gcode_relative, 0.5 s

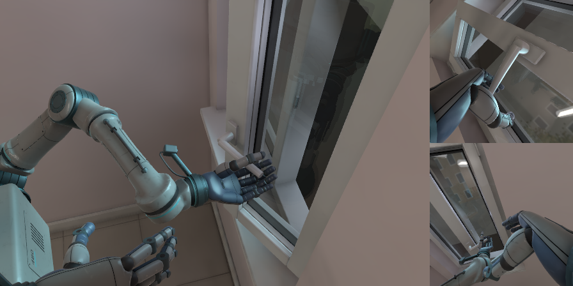R 368 -232 1482, 43 73 -53, 88 -46 10, 93, tips 15 -10 122, 21 103 119, 4 105 123, -13 105 119, -28 101 98. L 647 -85 1308, 91 -7 41, -42 -16 89, 57, tips 15 -11 122, 21 -82 123, 4 -84 123, -12 -85 120, -28 -86 105. Camera 404 -477 1972, 20 57 -80, 94 -34 0

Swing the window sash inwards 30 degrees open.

T2 G91 G1 X-4.5 Y0.6 Z-15.9 A0.0 B0.0 C0.0 S50.0
T2 M100 (index) -0.5 -1.6 0.3
